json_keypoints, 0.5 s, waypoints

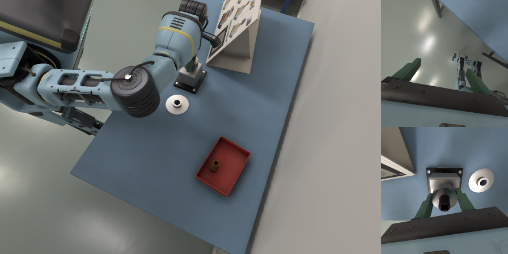R 520 -31 952, -1 0 -100, -15 -99 0, 54. L 301 384 1082, 0 0 -100, 0 -100 0, 110. Base. Camera 526 -622 1616, 0 44 -90, 100 3 2
{"right": {"points": [520.6, -30.7, 1072.3, 525.4, 5.7, 952.3, 514.2, -66.9, 952.3]}, "left": {"points": [301.1, 384.2, 1202.1, 301.2, 319.2, 1082.1, 301.1, 449.2, 1082.1]}, "base": [0.0, 0.0, 0.000]}

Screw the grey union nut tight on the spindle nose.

{"right": {"points": [521.2, -31.3, 1072.1, 530.2, -0.6, 952.2, 510.4, -61.1, 952.1]}, "left": {"points": [301.3, 383.9, 1202.4, 301.3, 319.0, 1082.4, 301.3, 449.0, 1082.4]}}
